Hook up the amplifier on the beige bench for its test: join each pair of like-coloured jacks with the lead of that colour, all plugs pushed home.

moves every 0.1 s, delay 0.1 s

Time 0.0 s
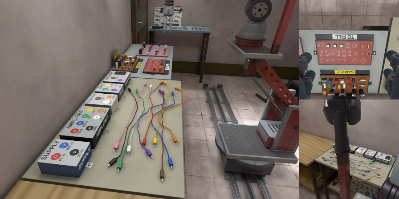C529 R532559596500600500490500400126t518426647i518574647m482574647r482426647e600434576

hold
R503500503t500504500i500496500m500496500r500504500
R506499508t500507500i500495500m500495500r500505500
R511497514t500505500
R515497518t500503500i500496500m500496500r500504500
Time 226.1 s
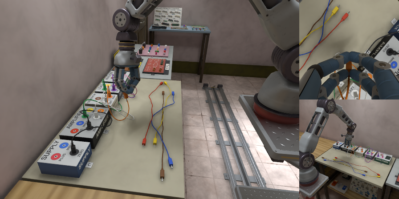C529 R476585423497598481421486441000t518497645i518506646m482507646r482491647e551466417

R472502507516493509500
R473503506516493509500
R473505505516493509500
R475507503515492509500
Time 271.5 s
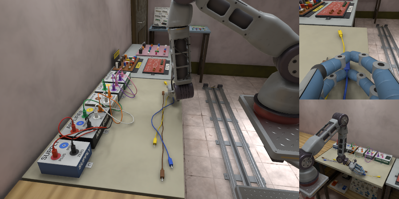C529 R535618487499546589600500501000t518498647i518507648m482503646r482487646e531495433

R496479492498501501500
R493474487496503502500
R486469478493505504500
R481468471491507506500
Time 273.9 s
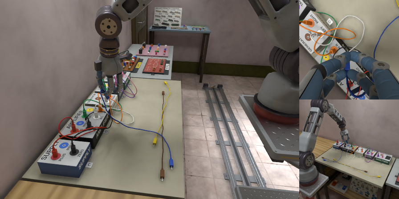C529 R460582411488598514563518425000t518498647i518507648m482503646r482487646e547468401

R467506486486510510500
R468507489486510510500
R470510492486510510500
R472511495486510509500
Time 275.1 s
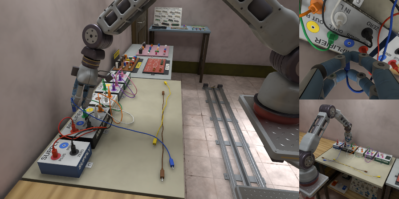C529 R436592406465592485539500408000t518498647i518507648m482503646r482487646e535480408

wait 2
R503504500
R505509499
R506514499499500500500
R505516499
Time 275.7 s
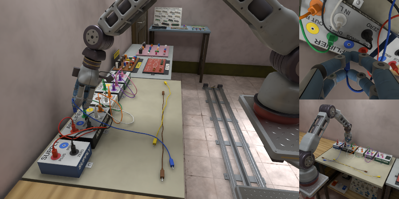C529 R437594406465592485539500408000t518498647i518507648m482503646r482487646e535481408

R504515500
R503513500
R502510500
R500508500
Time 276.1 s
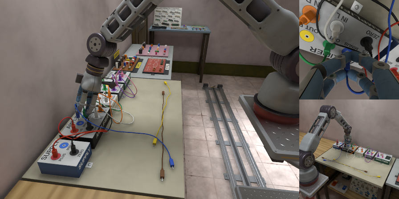C529 R439600406465592484539499408000t518498647i518507648m482503646r482487646e534483408

R500506500
R500506500
R500507500
R500507500
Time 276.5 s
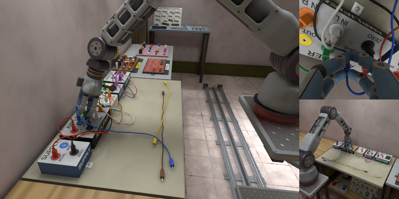C529 R439603406465592484539499408000t518498647i518507648m482503646r482487646e533484408

R500507500
hold
R500507500
hold
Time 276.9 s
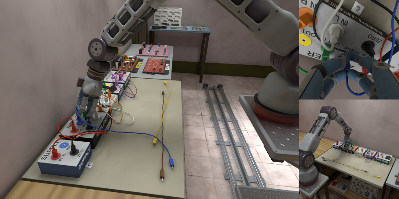C529 R439603406464592484539499408000t518498647i518507648m482503646r482487646e533484408

hold
R500503500
R500498500
R498497499
R497497499
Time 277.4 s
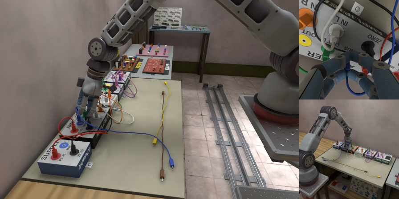C529 R438602406464592484539499408000t518498647i518507648m482503646r482487646e533484408

R497500499
R499503499
R500506499
R501508500
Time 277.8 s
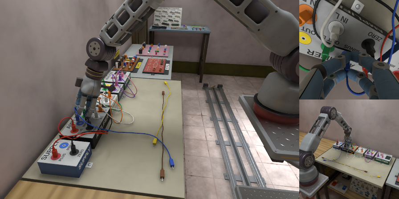C529 R438603406464592484539499408000t518498647i518507648m482503646r482487646e532485408

hold
R501507500
hold
hold
R501502500
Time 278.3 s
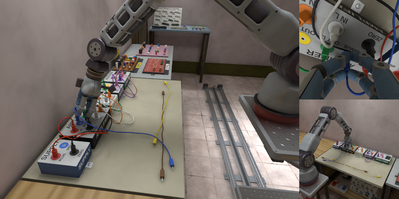C529 R438603406464592484539499408000t518498647i518507648m482503646r482487646e532485408

R501498500
R503497502
R506497503
R505500502
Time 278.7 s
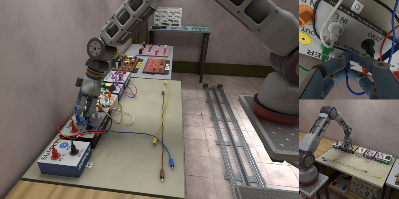C529 R439602406465592484539499408000t518498647i518507648m482503646r482487646e533483408

R502503501
R500507500
R500507500
R500505500
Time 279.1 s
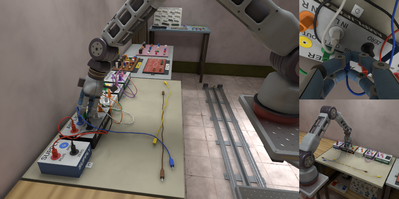C529 R439603406465592484539499408000t518498647i518507648m482503646r482487646e533484408

hold
hold
R500506500
R500507500
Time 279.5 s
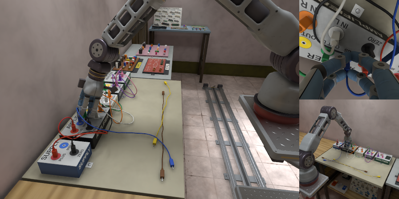C529 R439604406464592484539499408000t518498647i518507648m482503646r482487646e533484409

hold
hold
R500506500
R500508500
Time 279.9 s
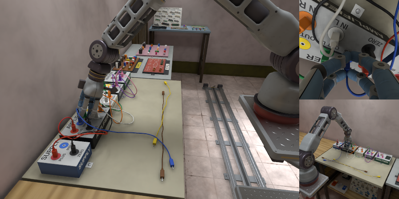C529 R439605406464592484539499408000t518498647i518507648m482503646r482487646e532485409

R500510500
R500512500
R500514499
R499515499
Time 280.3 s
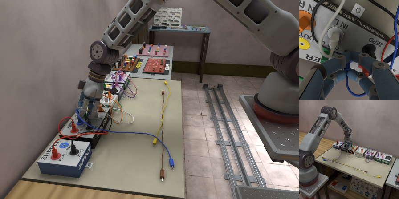C529 R439605406463592484539499408000t518498647i518507648m482503646r482487646e532485409

R500515500
R500512500
R501512501
hold
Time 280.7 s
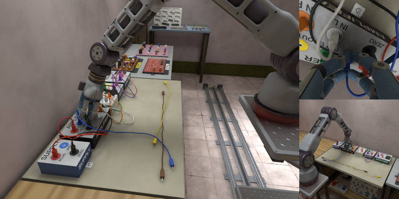C529 R439606406463592484539500408000t518498647i518507648m482503646r482487646e532486409

R502512501
R502512500
R500512499
R499511499
R499507500
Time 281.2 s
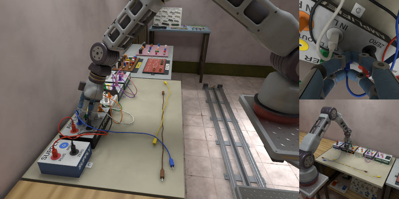C529 R439606406463592484539500408000t518498647i518507648m482503646r482487646e532486409

R499504501
R499503501
hold
hold
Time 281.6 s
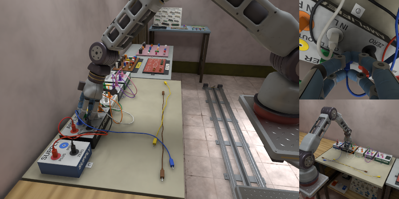C529 R439606406464592484539499408000t518498647i518507648m482503646r482487646e532486408

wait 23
R500502500t500533474i500452459m500457462r500545466
R499501500t500520485i500466475m500470478r500533480
Rt500498496i500493493m500497495r500510495
R499500500t500485500i500510498m500514500r500495500
R500499500t500486501i500512500m500516501r500493501
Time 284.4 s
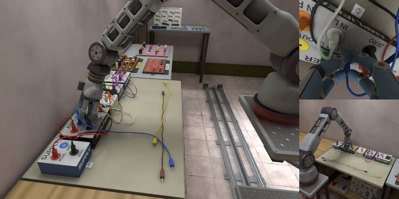C529 R439606406465592484539499408000t518494645i518506646m482505645r482488645e532486409

R500496500m500515502r500492502
R501490500m500507501r500496501
R503484500m500501500r500499500
R505481500498503497500r500501500
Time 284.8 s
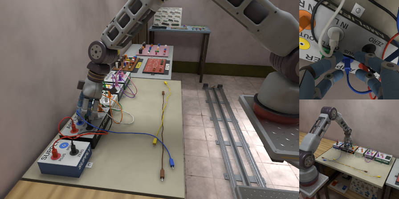C529 R439603406465592484539499408019t518482647i518517646m482520647r482481647e533483408

R507483499496506493500
R510485498494508489500m500499500
R512486497493510488500
R514487496493511487500
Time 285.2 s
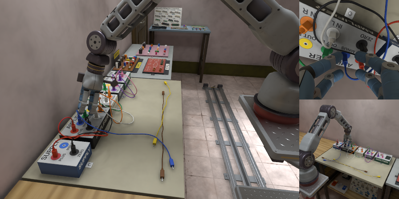C529 R443597405473594481530490405020t518482647i518518646m482519647r482482647e535481409

R516489495492511486500t500503500i500499500m500499500r500502500
R517491494492511486500t500502500m500498500
R518492494492512486500t500510496i500487495m500487495r500513495
R519493492492512486500t500502500i500499500m500499500r500502500
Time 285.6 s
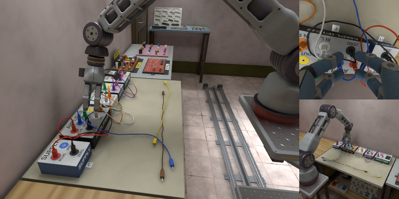C529 R450592403487596474511476404016t518484647i518517646m482517646r482484647e536480410

R520494492492511486500t500501500i500499500m500499500r500502500
R521495491492511486500t500509497i500488496m500488496r500513495
R521496491492511486500t500499500i500501501m500501501r500498501
R522497490492511486500t500497501
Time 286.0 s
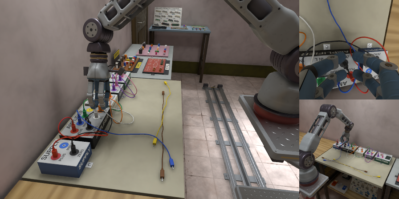C529 R459590399501594465489465407000t518492644i518508644m482508644r482494644e536480411

R523498490492511486500i500507503
R524498490492512486500
R524500490492512486500
R525500489492511487500
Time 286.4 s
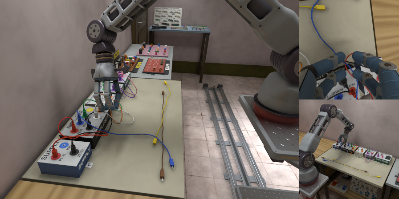C529 R468589395512588453467459415011t518486646i518514646m482514646r482486647e537479412

R526501488492511487500
R527501488492511486500
R527502488491511486500
R527504487492512486500
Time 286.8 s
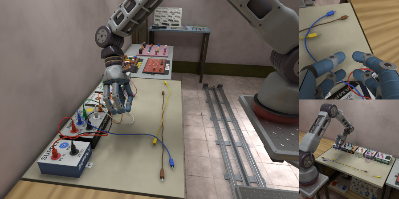C529 R479589390519579442446459426011t518486646i518514646m482514646r482486647e538478414

R527505487492512486500
R528506487492511486500
R529506487492511487500
R529507486492511487500
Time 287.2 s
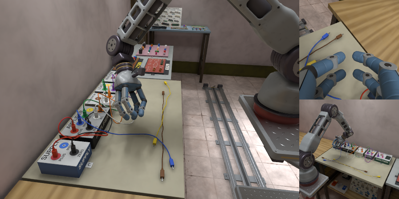C529 R491591384523567430428463441011t518486646i518514646m482514646r482486647e538478416

R529509486492511486500
R528512487492511486500
R529512487492512486500
R528514487492512486500
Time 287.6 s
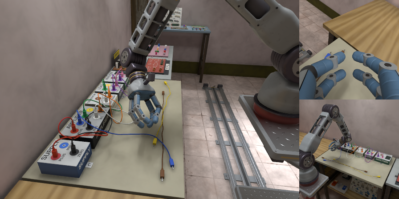C529 R502594378522555419413473458011t518486646i518514646m482514646r482486647e537480418

R528516487492511486500
R526519487492511487500
R523521489492511487500
R518522491493510489500
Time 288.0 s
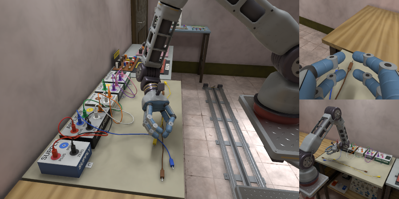C529 R513601372517541410404487476011t518486646i518514646m482514646r482486647e533487421

R513522494495508490500
R508520496496506492500
R504518498497505494500
R502511500
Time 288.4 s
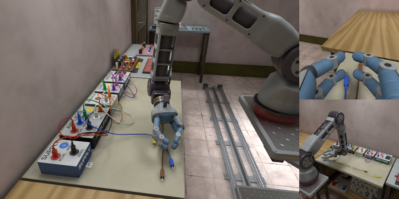C529 R518609370512532406401499487011t518486646i518514646m482514646r482486647e527497424

hold
hold
R500500500500500500500
hold
R501502501500502500500
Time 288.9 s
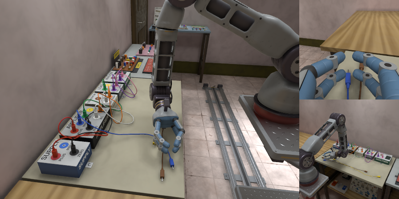C529 R518611370511531406401500488011t518486646i518514646m482514646r482486647e527498424

R502504502500504500500
R502506502500505500500
R502507502500505500500
R502509502500505500500
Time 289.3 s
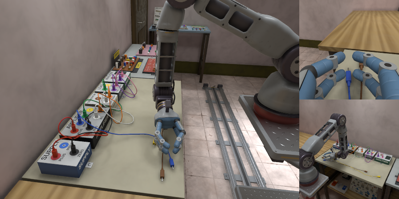C529 R519613371505531405400500494011t518486646i518514646m482514646r482486647e527500426

R501511501500505500500
R500512500
R500511500
R500509500
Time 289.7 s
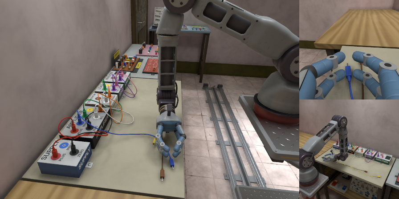C529 R519618371501531405400500499011t518486646i518514646m482514646r482486647e525504428

R500507500
R501505500
R503503500
R503502500
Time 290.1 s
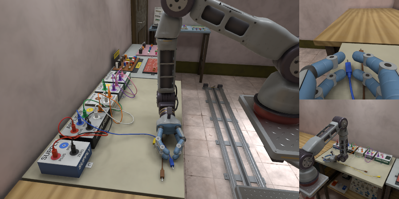C529 R520620371501531405400500499011t518486646i518514646m482514646r482486647e524506428

R502502500
R501503501
R500503501t500501500i500499500m500499500r500502500
R498502500t500504500i500495500m500496500r500505500
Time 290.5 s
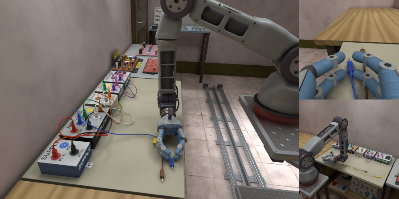C529 R520621371501531405400500499011t518486646i518514646m482514646r482486647e524507429

R497501500
R497500500t500504500i500495500m500496500r500506500
Rt500504500i500495500m500495500r500506499
Rt500504500i500495500m500495500r500507499
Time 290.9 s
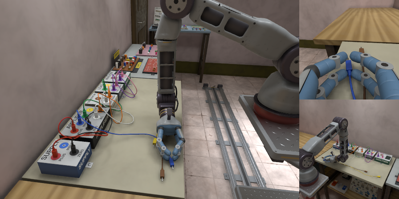C529 R519621371501531405400500499001t518491646i518508647m482510647r482490648e524507429

Rt500504500i500495500m500501500r500501499
R500499499504500500500t500505500i500494500m500501499r500501499
R500497498508500500500t500505500i500494500
R500496498510500500500t500506499i500494499
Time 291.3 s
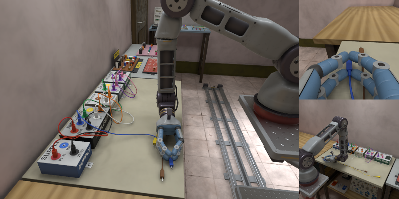C529 R519621371501536407400500499000t518494648i518506649m482511647r482490647e525504427

R500498498508500500500t500506497i500490495m500492498r500508497
R500500499505500500500t500517490i500475484m500477489r500524488
R500500499503500500500t500528481i500460469m500462475r500538474
R501497499503500500500t500535473i500452457m500454463r500546461
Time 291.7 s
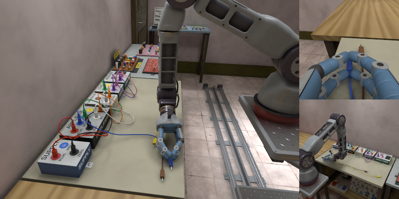C529 R519620370501544410400500499000t518495647i518505647m482509646r482493646e527499424

R501494499503500500500t500534474r500545462
R500489500502500500500
R499484501501500500500
R497475502503498502500
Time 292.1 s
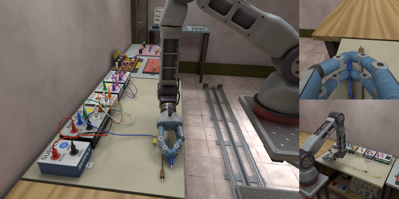C529 R519616370501547411400500499000t518497646i518505647m482509646r482493646e529493423

R493468503506496503500
R484462502510494505500
R476461502512493507500
R470462501514491508500
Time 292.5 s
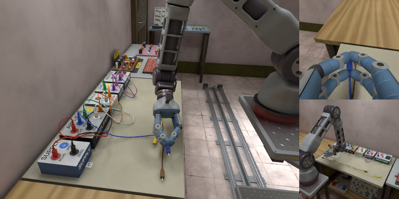C529 R514602372503557418401494491000t518497646i518505647m482509646r482493646e540477416

R466467501515491508500
R463472500516491509500
R463476500516491509500
R463479500515491509500
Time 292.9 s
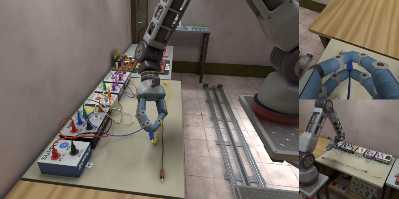C529 R499591372505574433404485476000t518497646i518505647m482509646r482493646e549466408

R462482500515491509500
R462486500515491509500
R463488499516491508500
R463490499516491508500
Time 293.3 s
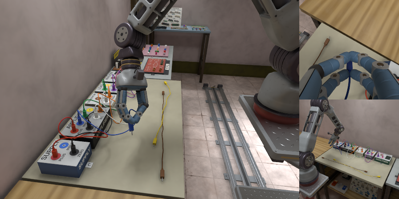C529 R484585373503587451410481460000t518497646i518505647m482509646r482493646e550465401

R463492499516490509500
R463494499515490509500
R464496499515491509500
R464498499516491509500
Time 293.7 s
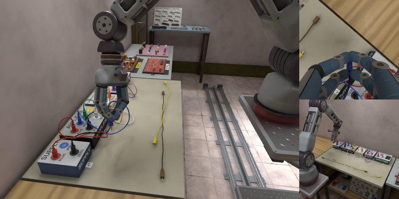C529 R468582373497596471419481444000t518497646i518505647m482509646r482493646e547467395

R465500500516491509500
R465501500516491509500
R466503500515491509500
R466505499516491509500
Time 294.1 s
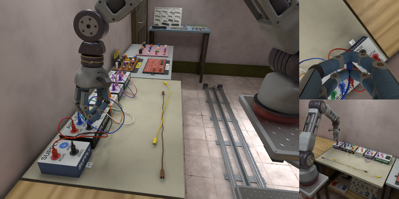C529 R454582374488599492429486431000t518497646i518505647m482509646r482493646e543473389

R467508499516491509500
R468510498515491509500
R470512499515491509500
R474513498514492508500
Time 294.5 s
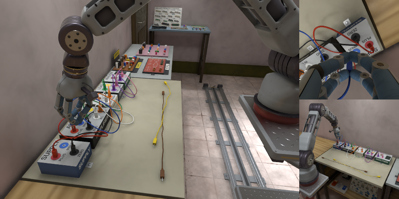C529 R440586374476596511440494420000t518497646i518505647m482509646r482493646e537480383

R478513497512493507500
R482514498508496505500
R486513497504498503500
R492509499
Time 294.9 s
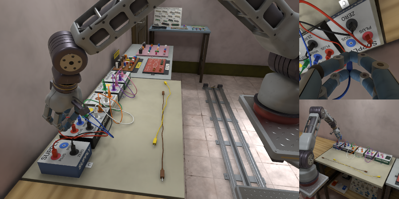C529 R432591373468593520446500416000t518497646i518505647m482509646r482493646e533487379

hold
hold
hold
R503504498
R505509497
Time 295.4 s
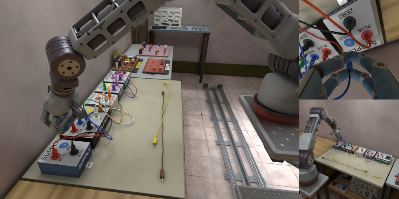C529 R431592373468592521446500416000t518497646i518505647m482509646r482493646e532488379

R506514496501500500500
R505515497
R504515497
R502513498
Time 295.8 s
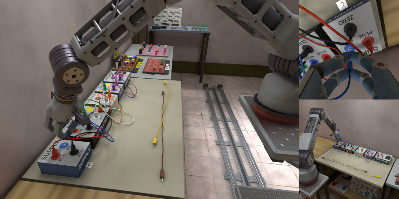C529 R434598371467592521446501416000t518497646i518505647m482509646r482493646e531490377

R501511499
R500508499
R500507500
R500506500
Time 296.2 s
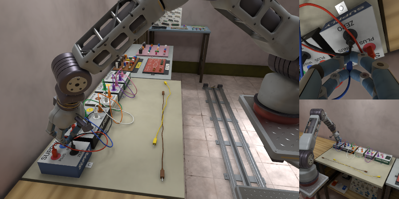C529 R434602371468592521446501416000t518497646i518505647m482509646r482493646e530492377

R500507500
R500507500
hold
hold
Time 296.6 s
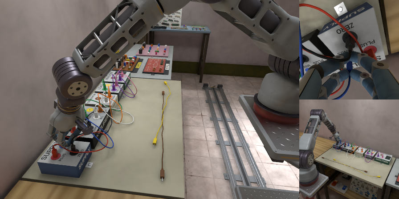C529 R434604371467592521446500416000t518497646i518505647m482509646r482493646e530492377

R500504500
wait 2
R500506501
R500507501
R500507501
